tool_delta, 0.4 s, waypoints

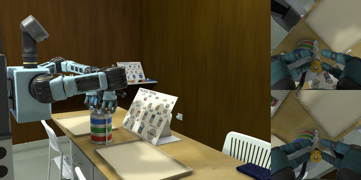R -136 347 1326, 0 100 0, -21 0 -98, 18, tips 19 -17 109, 19 17 109, -19 19 109, -19 -19 109. L -254 348 1467, 0 100 0, 22 0 98, 19, tips 19 18 108, 19 -17 108, -19 -19 109, -19 19 109. Base. Camera 524, 0 16 99, 100 -1 0

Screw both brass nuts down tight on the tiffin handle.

R495512500500500583495t500501500i500499500m500497500r500503500 L494512501500500583481t500493496i500509494m500512492r500488491 B500500500
